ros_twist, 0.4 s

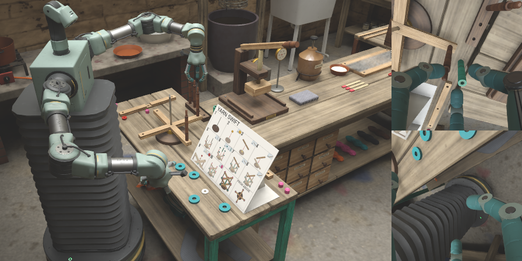R 441 -391 937, 5 56 -83, -50 -70 -51, 102, tips 0 -85 146, 20 12 147, -60 34 147. L 584 284 1036, 1 -1 -100, 14 99 -1, 35, tips 0 26 147, 22 -13 146, -22 -13 147. Base. Camera 554 -1548 1959, 1 83 -56, 100 -2 -1

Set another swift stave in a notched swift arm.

right_twist: {linear: {x: 0.000, y: 0.000, z: 0.000}, angular: {x: 0.00, y: 0.00, z: 0.00}}
right_gripper: {position: 0.102}
right_thumb: {thumb_x: 0.000, thumb_y: 0.000, thumb_z: 0.000}
right_index: {index_x: 0.000, index_y: 0.000, index_z: 0.000}
right_middle: {middle_x: 0.000, middle_y: 0.000, middle_z: 0.000}
left_twist: {linear: {x: -0.016, y: 0.205, z: -0.068}, angular: {x: 0.01, y: 0.01, z: -0.17}}
left_gripper: {position: 0.036}
left_thumb: {thumb_x: 0.000, thumb_y: 0.000, thumb_z: 0.000}
left_index: {index_x: 0.000, index_y: 0.000, index_z: 0.000}
left_middle: {middle_x: 0.000, middle_y: 0.000, middle_z: 0.000}
cmd_vel: {linear: {x: 0.000, y: 0.000}, angular: {z: 0.000}}
